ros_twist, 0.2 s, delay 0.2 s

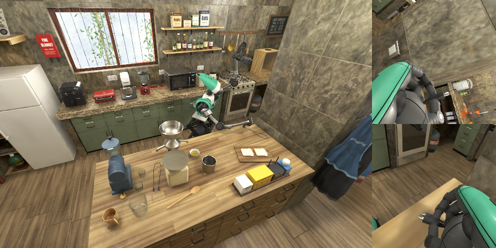R 537 -95 58, -39 16 -91, 29 96 4, 0, tips 18 35 106, 19 56 107, 7 45 63, -10 41 56, -22 41 51. L 419 197 718, 42 -91 4, -87 -39 29, 1, tips 18 -35 106, 20 -56 108, 6 -46 63, -10 -44 56, -23 -42 51. Base. Camera 528 -1742 1155, -34 74 -58, 91 42 0

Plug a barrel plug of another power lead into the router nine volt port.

right_twist: {linear: {x: -0.001, y: 0.035, z: 0.239}, angular: {x: 0.35, y: -0.05, z: -0.43}}
right_gripper: {position: 0.000}
right_thumb: {thumb_x: 0.000, thumb_y: 0.009, thumb_z: -0.005}
right_index: {index_x: 0.002, index_y: -0.005, index_z: 0.000}
right_middle: {middle_x: 0.000, middle_y: 0.000, middle_z: 0.000}
right_ring: {ring_x: 0.000, ring_y: 0.000, ring_z: 0.000}
right_little: {little_x: 0.000, little_y: 0.000, little_z: 0.000}
left_twist: {linear: {x: 0.000, y: 0.000, z: 0.000}, angular: {x: 0.00, y: 0.00, z: 0.00}}
left_gripper: {position: 0.000}
left_thumb: {thumb_x: 0.000, thumb_y: 0.000, thumb_z: 0.000}
left_index: {index_x: 0.000, index_y: 0.000, index_z: 0.000}
left_middle: {middle_x: 0.000, middle_y: 0.000, middle_z: 0.000}
left_ring: {ring_x: 0.000, ring_y: 0.000, ring_z: 0.000}
left_little: {little_x: 0.000, little_y: 0.000, little_z: 0.000}
cmd_vel: {linear: {x: 0.000, y: 0.000}, angular: {z: 0.00}}
